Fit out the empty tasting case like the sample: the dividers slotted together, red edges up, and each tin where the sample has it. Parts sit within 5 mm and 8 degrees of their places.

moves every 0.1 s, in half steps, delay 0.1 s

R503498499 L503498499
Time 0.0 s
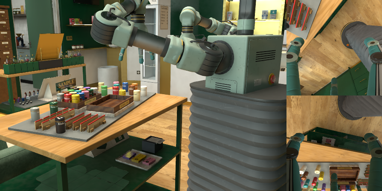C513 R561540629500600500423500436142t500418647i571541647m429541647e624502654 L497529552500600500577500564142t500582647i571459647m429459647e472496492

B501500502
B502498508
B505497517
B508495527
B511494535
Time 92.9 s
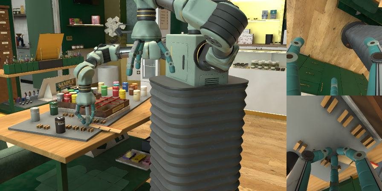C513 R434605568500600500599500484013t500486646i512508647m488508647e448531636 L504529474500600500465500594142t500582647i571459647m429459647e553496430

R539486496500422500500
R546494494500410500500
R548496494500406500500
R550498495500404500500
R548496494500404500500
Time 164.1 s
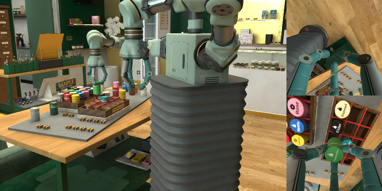C513 R437570629500600500578500438037t500473646i523513646m477513646e479521686 L495543474500600500439500421026t500521647i518490647m482489647e555477438

hold
hold
R501506503
R499516502
R499534502
R500548500
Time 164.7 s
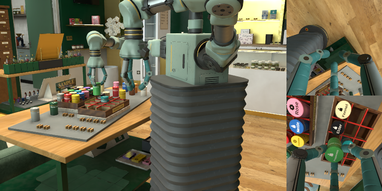C513 R437572630500600500578500438037t500473646i524513646m477514646e479521686 L495543474500600500439500421026t500521647i518490647m482489647e555477438

R502552501
R503550499i481489491m518490492
R504548499
R504550499
R504548499
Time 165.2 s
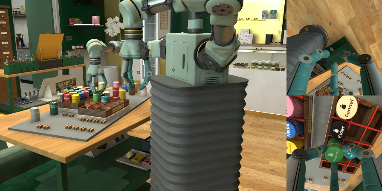C513 R437583630500600500578500438037t500473646i523513646m477513646e479525686 L495543474500600500439500421026t500521647i518490647m482489647e555477438

R502540501
R502524501
hold
R503500499
hold
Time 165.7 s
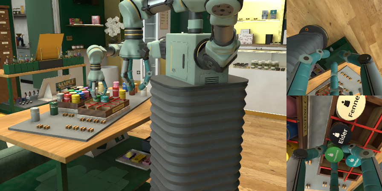C513 R437589630500600500578500438037t500473646i523513646m477513646e479527686 L495543474500600500439500421026t500521647i518490647m482489647e555477438

hold
Rt500508497i490494496m509495496
R503496499t500499500i499500500m501500500
R502494501t500498500i501501500m499501500
R502490501t500497500i502501500m498501500
R502478501t500497500i503501500m497502500
R503466503t500497500i503502500m497502500
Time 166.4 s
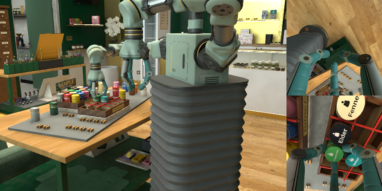C513 R437589630500600500578500438042t500470646i525515647m475515646e479527686 L495543474500600500439500421026t500521647i518490647m482489647e555477438

R508454513i502501500
R516452528500504500500i502501500m498501500
R531464560500508500500t500499500
R546480594500512500500t500499500i501501500
R557492625500514500500m499500500
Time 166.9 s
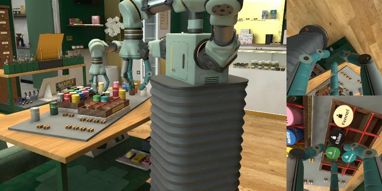C513 R440581636500600500577500436050t500467646i529516647m472517646e483525689 L495543474500600500439500421026t500521647i518490647m482489647e555477438

R564496642500516500500
R570498652500518500500t500499500
R571498654500520500500e636490549
R571498653502520501500e632496540
R570496650502518501500
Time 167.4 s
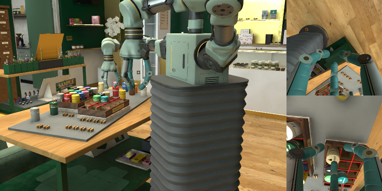C513 R452581666500600499568500427051t500466646i529517647m471517646e509521703 L495543475500600500439500421026t500521647i518490647m482489647e555477438

R570496650502518501500
R570498652501518498500
R571498654501520498500
R571498654500518500500
R571498653502518501500e568492498
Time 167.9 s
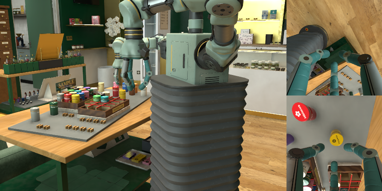C513 R466581699500600499557499418051t500466646i529517647m471517646e534520707 L495543475500600500439500421026t500521647i518490647m482489647e555477438

R570502650502518501500e556496497
R566516642502518501500e534504498
R560532630502516501500e521508498
R548540601502512501500e508516500
R535538570502508501500
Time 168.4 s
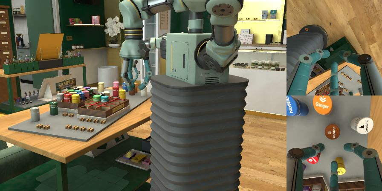C513 R479585729500600499547499412051t500466646i529517647m471517646e546519707 L495543475500600500439500421026t500521647i518490647m482489647e555477438

R520524538
hold
hold
hold
hold
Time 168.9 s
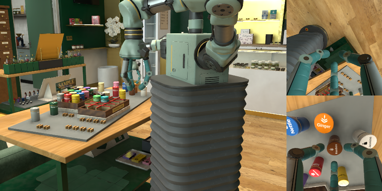C513 R482589736500600500545500410051t500466646i529517647m471517646e546521707 L495543474500600500439500421026t500521647i518490647m482489647e555477438

hold
R503506499500502500500
R501516496
R501526496
R501528496
R503526499
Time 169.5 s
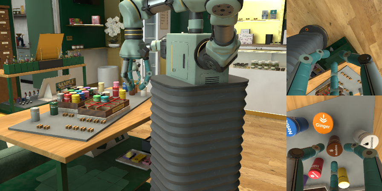C513 R482592736500600500544500410051t500466646i529517647m471517646e546522707 L495543475500600500439500421026t500521647i518490647m482489647e555477438

R503524499
hold
R503506499
hold
hold
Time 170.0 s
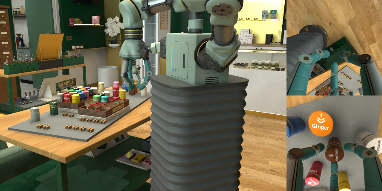C513 R482596736500600500544500410051t500466646i529517647m471517646e545524707 L495543475500600500439500421026t500521647i518490647m482489647e555477438

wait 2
Rt500504500i496497500m504498500
hold
Rt500504500i496497500m504498500
Rt500504500i495498500m504498500
Rt500504500i495498500m504498500
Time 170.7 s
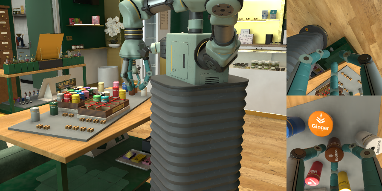C513 R482596736500600500544500410042t500471646i525514647m475514646e545524707 L495543475500600500439500421026t500521647i518490647m482489647e555477438

Rt500499500i499500500m501500500
Rt500505498i492495496m507496497
Rt500511496i485491493m514492494
Rt500515494i481489490m519489490
Rm519490491
R501488496
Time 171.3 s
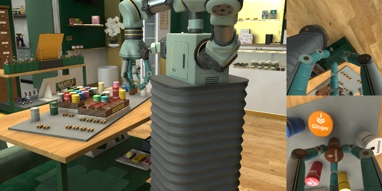C513 R482597736500600500544500410038t500472646i523513646m477513646e545524707 L495543475500600500439500421026t500521647i518490647m482489647e555477438

R497474489m518490492
R490446472
R478414445500498500500e503470499
R465392418e496460499
R455384396500496500500e485464500
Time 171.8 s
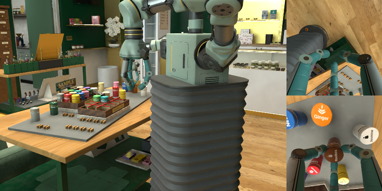C513 R481590732500600500544500410038t500473646i523513646m477513646e546521707 L495543475500600500439500421026t500521647i518490647m482489647e555477438

R450394379
R445410369500496500500
R441434360498496499500
R439460355498494499500
R437482352e414514500
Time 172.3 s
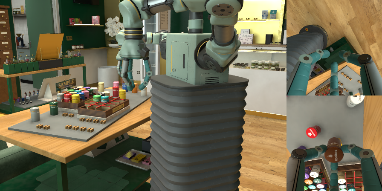C513 R469568705500600500546501411038t500473646i523513646m477513646e540515707 L495543474500600500439500421026t500521647i518490647m482489647e555477438

R438494350498496499500e401522496
R436496350500496500500e386524489
R436496350500494500500e376522482
R436496350e368524473
R436496350499496502500
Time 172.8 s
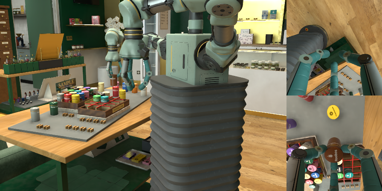C513 R455567673500600500550500413038t500473646i523513646m477513646e520518706 L495543475500600500439500421026t500521647i518490647m482489647e555477438

R436498350499496502500
R436498350499494502500
R438496350498494499500
R438496350
R440496357498496499500
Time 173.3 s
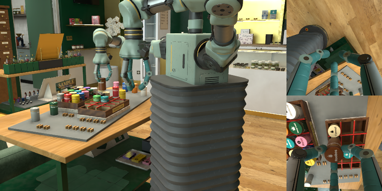C513 R443568645500600500552500415038t500473646i523513646m477513646e491523695 L495543475500600500439500421026t500521647i518490647m482489647e555477438

R446500372499496502500
R458508399
R475516433
R489518463
hold
